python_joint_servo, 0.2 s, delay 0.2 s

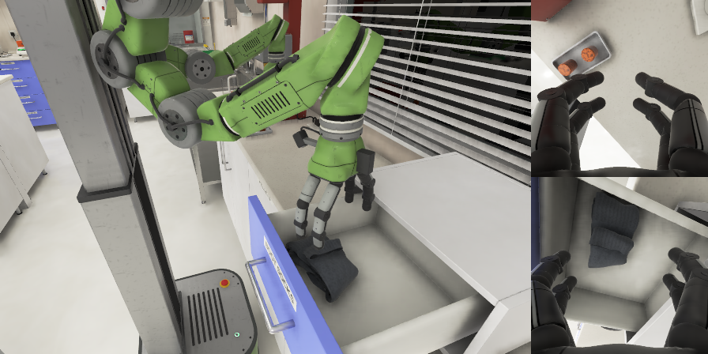R joints 48 -42 85 78 111 158 39, 300 -440 1058, 5 -5 -100, 92 40 2, 116, tips 19 -66 146, 18 66 147, -18 66 147, -18 -66 146. L joints 11 -29 87 56 117 151 -104, 448 269 1040, 0 0 -100, 86 -50 0, 36, tips 19 26 147, 18 -26 146, -18 -26 147, -18 26 147. Torso joints 822. Base. Camera 76 -756 1367, 26 81 -52, 95 -31 -2
right.servo_j([0.838, -0.740, 1.482, 1.366, 1.935, 2.766, 0.689])
right.gripper.move(0.116)
right.move_thumb(0.019, -0.066, 0.146)
right.move_index(0.018, 0.066, 0.147)
right.move_middle(-0.018, 0.066, 0.147)
right.move_ring(-0.018, -0.066, 0.146)
left.servo_j([0.193, -0.503, 1.514, 0.978, 2.048, 2.636, -1.815])
left.gripper.move(0.036)
left.move_thumb(0.019, 0.026, 0.147)
left.move_index(0.018, -0.026, 0.146)
left.move_middle(-0.018, -0.026, 0.147)
left.move_ring(-0.018, 0.026, 0.147)
torso.move(0.822)
base.move(0.000, 0.000, 0.000)

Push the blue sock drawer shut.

right.servo_j([0.894, -0.728, 1.522, 1.345, 2.004, 2.681, 0.467])
right.move_ring(-0.018, -0.067, 0.146)
left.servo_j([0.193, -0.502, 1.513, 0.977, 2.048, 2.636, -1.815])
left.move_ring(-0.018, 0.027, 0.147)
